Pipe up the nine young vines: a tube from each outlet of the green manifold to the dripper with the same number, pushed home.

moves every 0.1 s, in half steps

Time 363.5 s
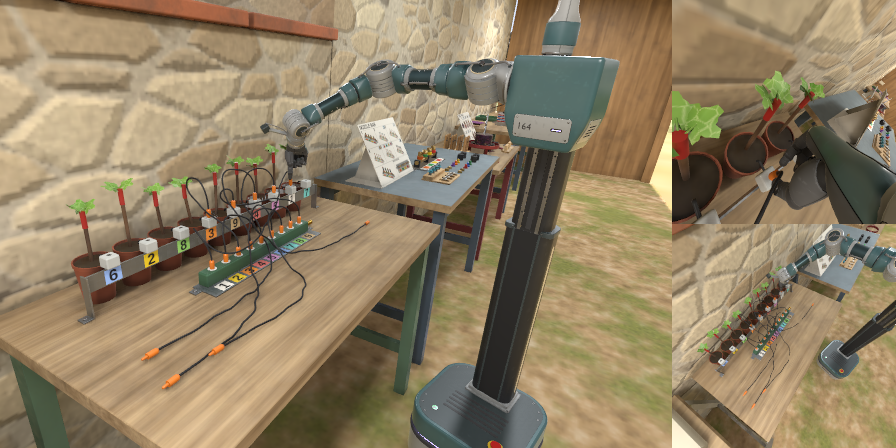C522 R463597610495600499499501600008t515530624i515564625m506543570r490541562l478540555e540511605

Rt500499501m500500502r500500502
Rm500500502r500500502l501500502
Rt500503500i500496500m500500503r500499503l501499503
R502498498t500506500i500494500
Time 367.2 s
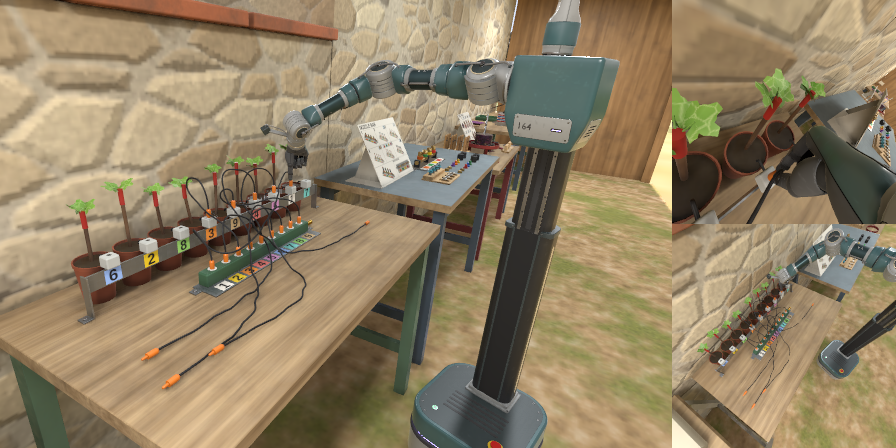C522 R463598610495600500499500600000t516539626i516553626m506545565r490542557l478541552e539511605

hold
Rt500509497i501492497m500500501r500500501l501500501
R504496501t500504498i501498499m500499503r500499502l501500502
R504490501t499495499i499507500m500500506r500498504l500500503
R506480499t499492499i498514501m500500507r500499502l500499503
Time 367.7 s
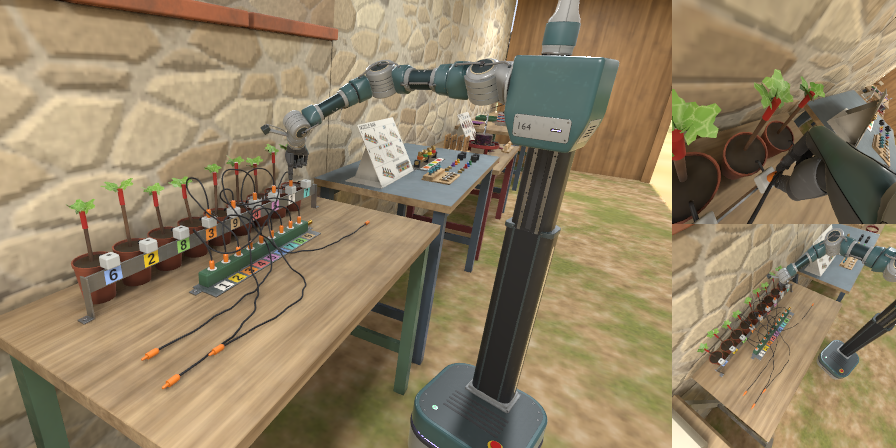C522 R463597610495600500499500600000t515535625i516555626m506544570r490541561l478540556e540511605

R511468494500506500500t500492499i498513499r500500502
R515462485500512498500t500493499i499508499r500500502l500500502
R526466470499524494500i500502499
R538472457498536492500t500499500r500500502l501500502
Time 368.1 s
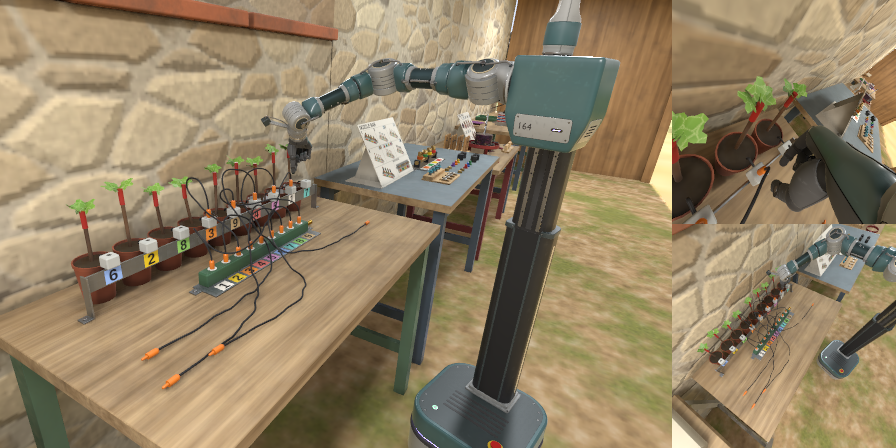C522 R466590608497600500508500600011t515528624i515565625m506544574r490541563l478540558e540509606

R552482444498550488500t500501500r500500502l501500501
R562488434497558486500r500500502
R567492429495564485500l500499501
R569494428493566485500
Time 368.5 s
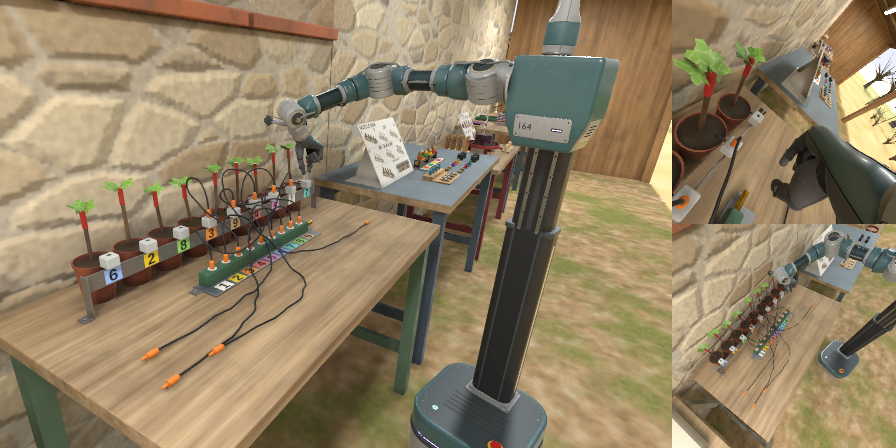C522 R480587593506600496551500586010t515529624i515564625m506544574r490541566l479539559e538512603

R569496430491568488500
R571496430489566488500
R570498432487566488500
R566502433483566487500
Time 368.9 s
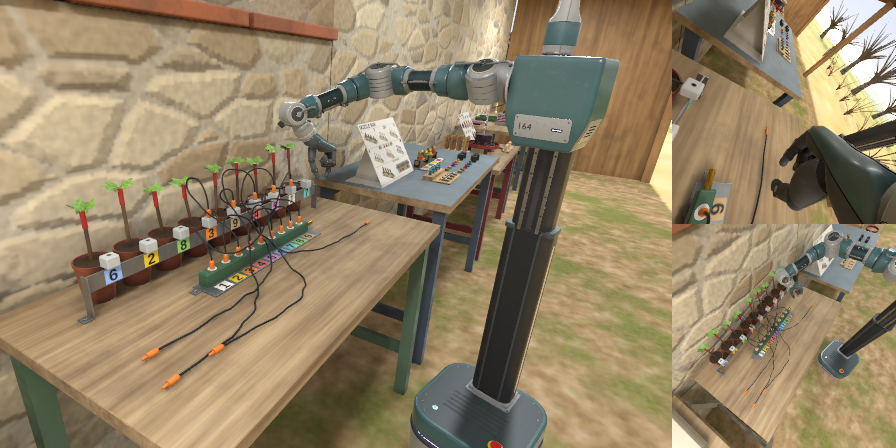C522 R493587578510598485584500554010t515529624i515564625m506544574r490541566l478539560e538512603

R560512436479564488500
R553520442473562489500
R548528447467560490500
R543534450463560491500
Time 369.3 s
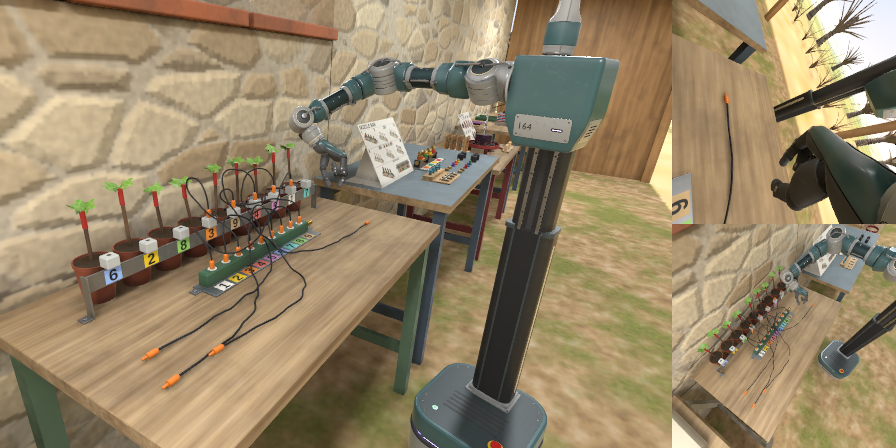C522 R504591566506593463599499514010t515529624i515564625m506544574r490541566l478539560e541509606

R543538450462558496500
R542540448461558500500
R542540448462560504500e524482526
R543540450463558508500
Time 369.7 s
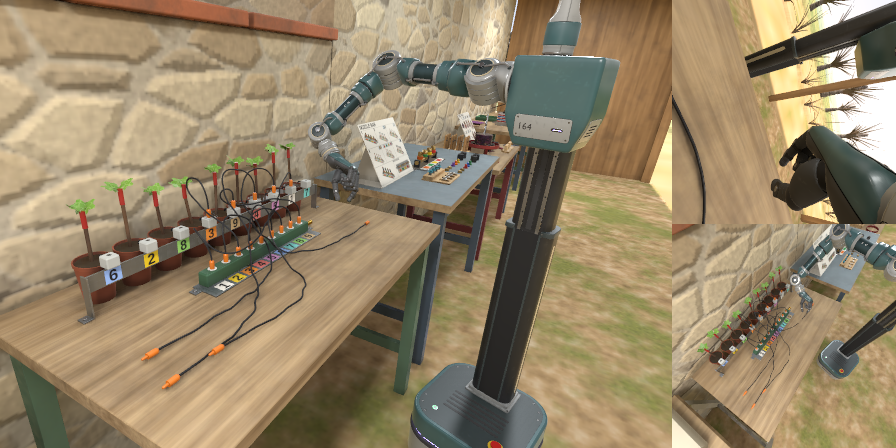C522 R510598555490582443598497479010t515529624i515564625m506544574r490541566l478539560e545504611

R538536455468554513500
R535534464476546511500
R525524474484534510500
R517516482489522508500
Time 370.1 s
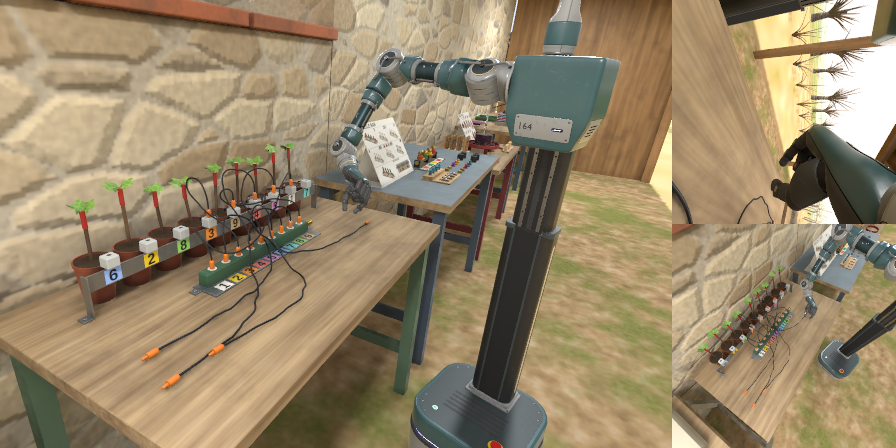C522 R516604547463568436585497448010t515529624i515564625m506544574r490541566l478539560e548502614

R509508492
hold
R504500499500500500500
hold
hold
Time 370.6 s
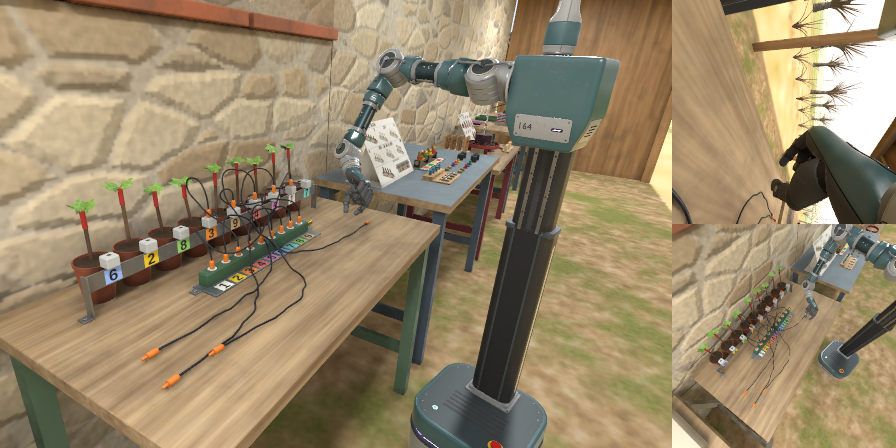C522 R516605546461566436584497446010t515529624i515564625m506544574r490541566l478539560e549502614

B503501500
B509502500
B515504500
B522506500
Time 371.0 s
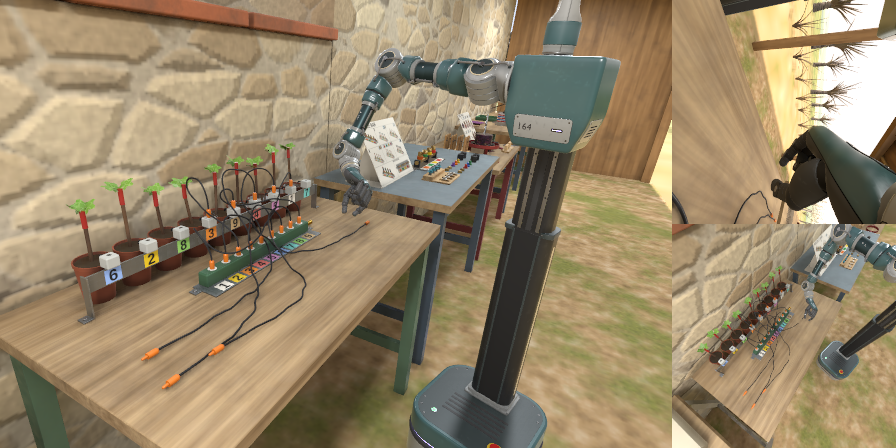C522 R515605543461566436584497446010t515529624i515564625m506544574r490541566l478539560e547502611

B528508500
B533509500
R499500496 B538510500
B543511500
